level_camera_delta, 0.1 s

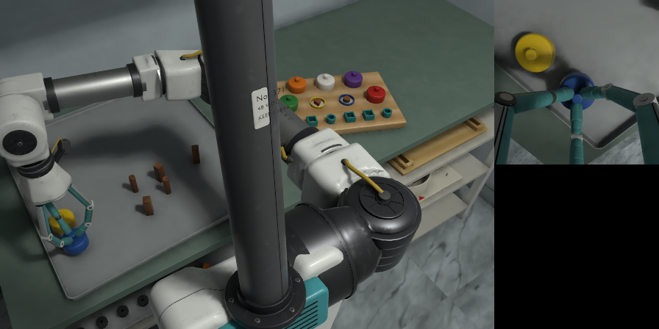R -353 781 524, 0 100 0, 76 0 -65, 9, tips 0 -10 199, 10 6 199, -9 5 199. Base. Camera 836, 0 74 67, 100 0 0

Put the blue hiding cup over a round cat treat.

R533460525500500500491t500510497i488493495m512493495 B500500500
